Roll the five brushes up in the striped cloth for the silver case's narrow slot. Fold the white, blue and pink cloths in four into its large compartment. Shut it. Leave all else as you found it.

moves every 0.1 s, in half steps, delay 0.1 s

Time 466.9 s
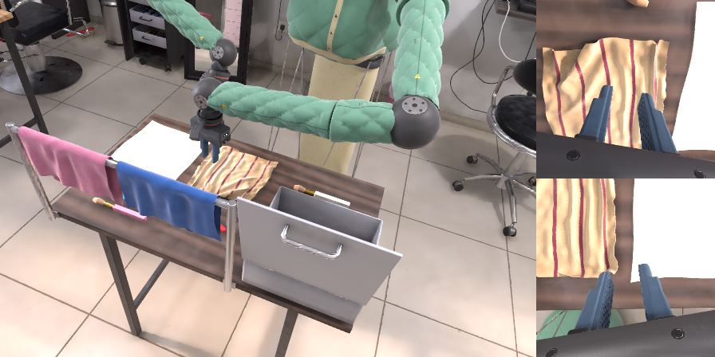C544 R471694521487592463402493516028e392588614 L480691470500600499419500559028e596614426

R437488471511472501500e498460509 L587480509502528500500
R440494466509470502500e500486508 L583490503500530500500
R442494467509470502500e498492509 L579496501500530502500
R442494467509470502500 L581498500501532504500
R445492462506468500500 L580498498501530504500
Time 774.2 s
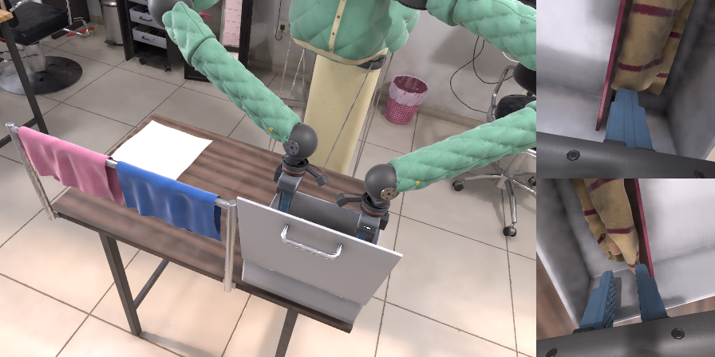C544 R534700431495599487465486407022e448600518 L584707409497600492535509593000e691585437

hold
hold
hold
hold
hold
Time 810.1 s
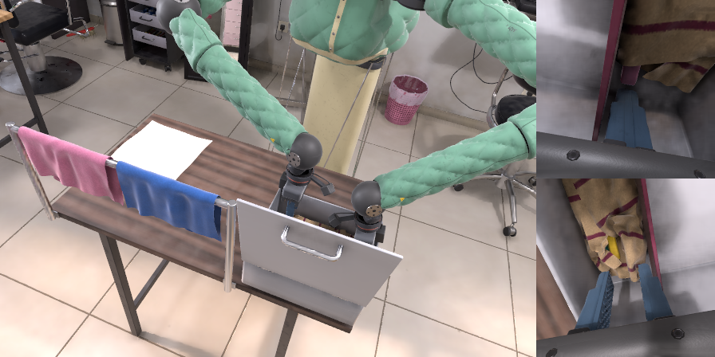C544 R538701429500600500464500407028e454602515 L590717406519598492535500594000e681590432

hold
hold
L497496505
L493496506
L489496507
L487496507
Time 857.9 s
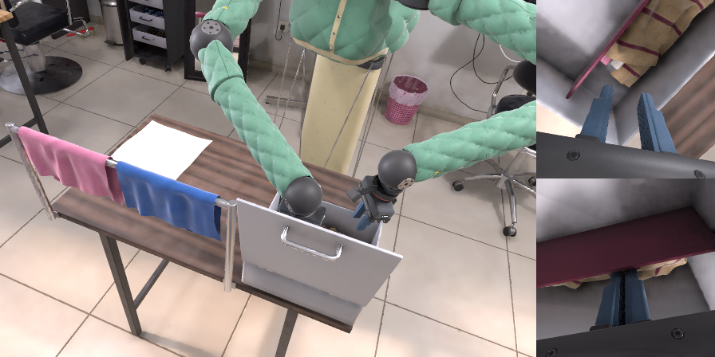C544 R545705423515591539407500536002e476618507 L580691415486598511484487598027e699584442

L497502505508468498500
L495502505508470500500
L496502507508470500500e487498491
L495500505508470498500
L495502505507470496500
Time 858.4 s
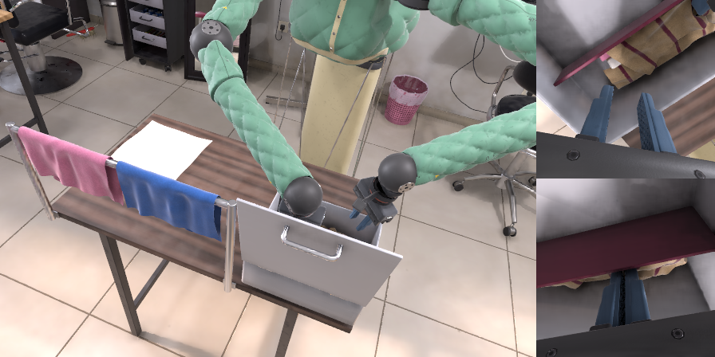C544 R545705423515591539407500536002e476618507 L580693416483598514457480588027e699585442

L496506507509470496500
L496510507509470496500
L494512508509470496500
L493514506509470496500
L493516506509470496500
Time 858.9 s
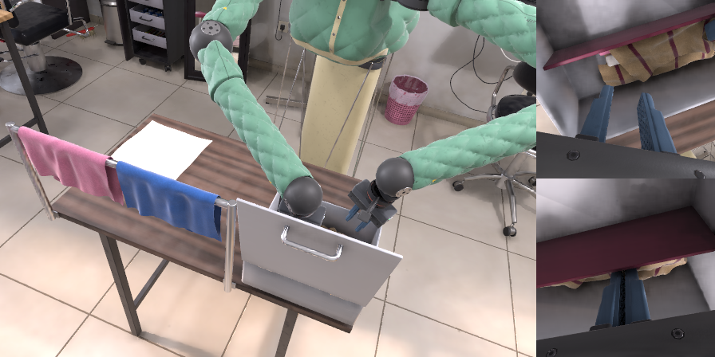C544 R545705423515591539407500536002e476618507 L578695417483597517434476571027e697586441

L493516506507470496500
L494516508507472496500
L494516508507474496500
L493514506507476496500
L493512506505480497500
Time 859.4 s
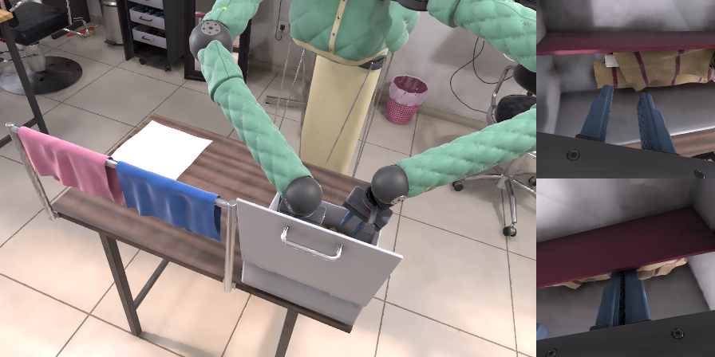C544 R545705423515591539407500536002e476618507 L577700418482596519418474551027e694588439

L493512506505484497500
L495510505503486497500
L497506503504488499500e483500490
L499504504502490500500
L497502505502492500500
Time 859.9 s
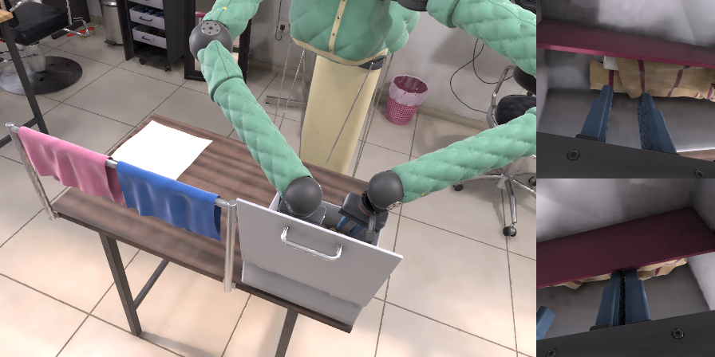C544 R545705423515591539407500536002e476618507 L575704418481596522410474534027e692589438

L499502504
hold
hold
hold
hold
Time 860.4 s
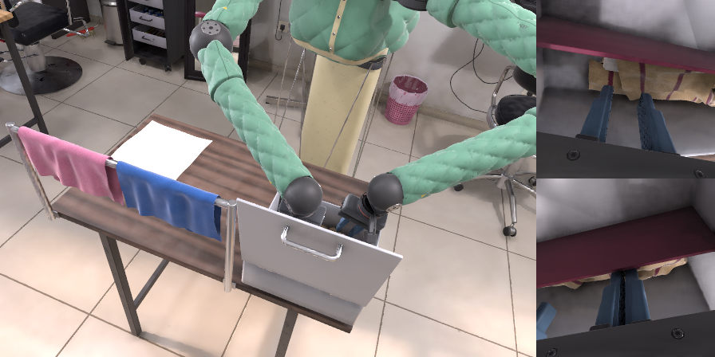C544 R545705423515591539407500536002e476618507 L575705419480596522409474531027e691589438

hold
hold
hold
hold
hold
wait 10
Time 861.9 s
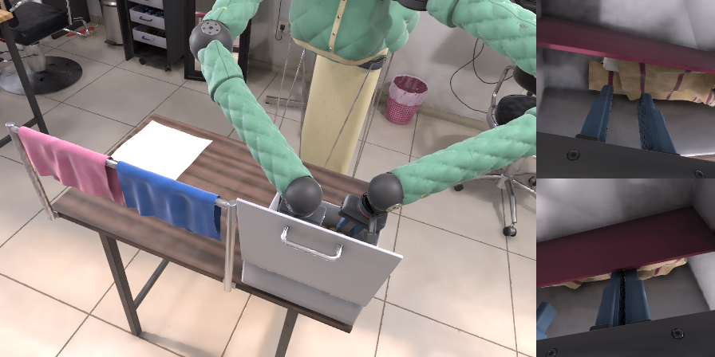C544 R545705423515591539407500536002e476618507 L575705419480596522409474531027e691589438

hold
hold
hold
hold
hold
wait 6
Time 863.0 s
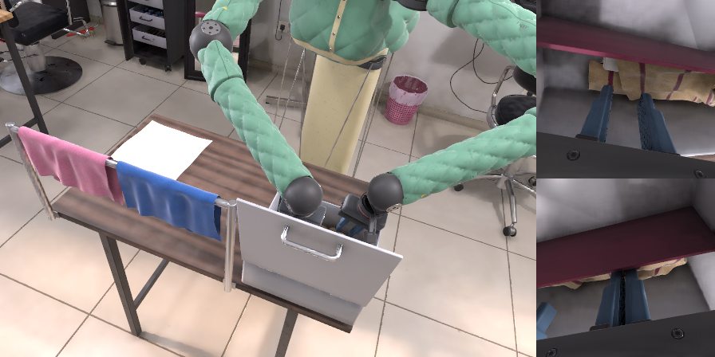C544 R545705423515591539407500536002e476618507 L575705419480596522409474531027e691589438

hold
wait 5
L499498502499494496500
L499502502499488494500
L499508504499486494500
L497514505500484492500
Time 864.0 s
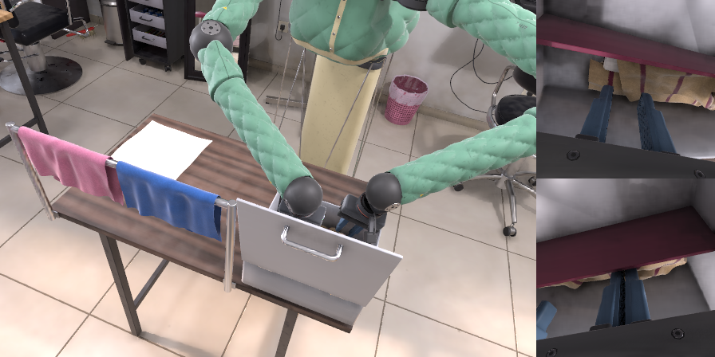C544 R545705423515591539407500536002e476618507 L575706418481596521407476527027e691589437

L495518505500484492500
L495524503498486492500
L495526505499492496500
L493524506
R500496502 L495514505
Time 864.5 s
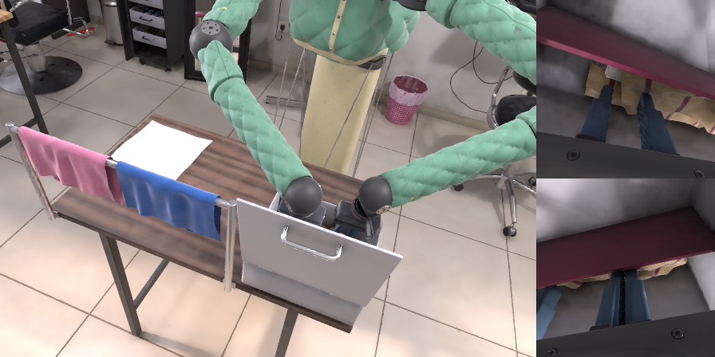C544 R545705423515591539407500536002e476618507 L574712419485597518403482516027e687591435

hold
hold
hold
hold
hold
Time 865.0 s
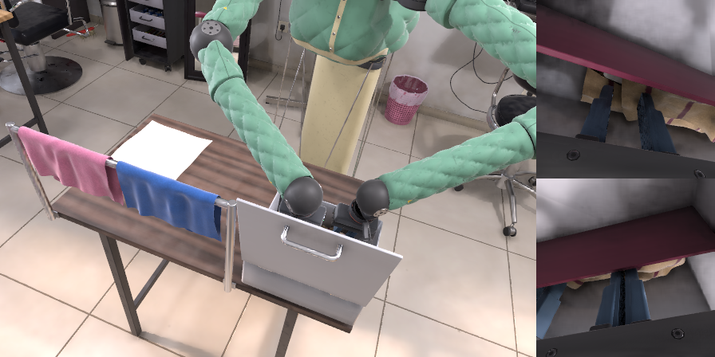C544 R545705423515591539407500536002e476618507 L573714419485597518403482516027e686592435

hold
hold
hold
hold
hold
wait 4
